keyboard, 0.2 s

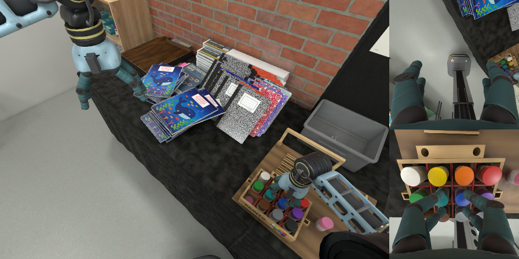R 322 677 239, 0 100 -1, 75 0 -66, 31, tips 19 -24 131, 19 23 131, -19 24 131, -19 -24 131. L -191 292 342, 0 100 0, 98 0 21, 112, tips 19 66 131, 19 -66 131, -19 -66 131, -19 66 131. Base. Camera 778, 0 78 63, 100 0 0

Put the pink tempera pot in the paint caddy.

R> d36 r1 s21 x1
